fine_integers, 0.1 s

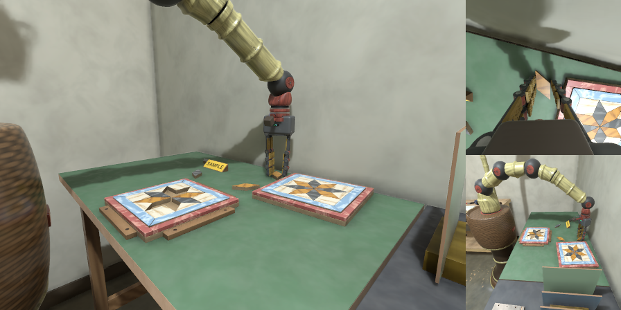R 818 -72 846, -1 0 -100, 35 -94 0, 36. Camera 206 -588 1059, 62 76 -20, 77 -63 0
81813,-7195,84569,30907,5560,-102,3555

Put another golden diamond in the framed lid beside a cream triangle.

81853,-7225,84627,30906,5557,-55,2723
